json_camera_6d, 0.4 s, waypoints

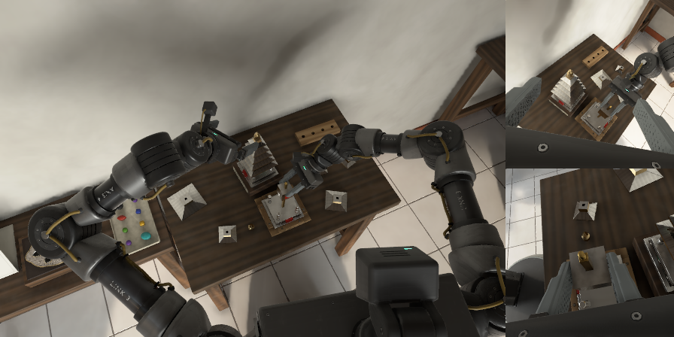R 112 63 1237, -63 59 51, -40 -81 44, 40. L -47 -82 928, 43 -25 87, 83 48 -27, 110. Base. Camera 2095, -2 -47 -88
{"right": {"position": [0.112, 0.063, 1.237], "rotation": [-0.670, -0.072, -0.739, -0.396, -0.807, 0.437], "gripper": 0.040}, "left": {"position": [-0.047, -0.082, 0.928], "rotation": [0.352, -0.840, -0.414, 0.832, 0.483, -0.273], "gripper": 0.110}, "base": [0.000, 0.000, 0.000]}

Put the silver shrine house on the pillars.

{"right": {"position": [0.113, 0.093, 1.294], "rotation": [-0.650, -0.091, -0.755, -0.396, -0.807, 0.438], "gripper": 0.038}, "left": {"position": [-0.047, -0.082, 0.928], "rotation": [0.351, -0.840, -0.414, 0.832, 0.483, -0.274], "gripper": 0.110}, "base": [0.000, 0.000, -0.001]}
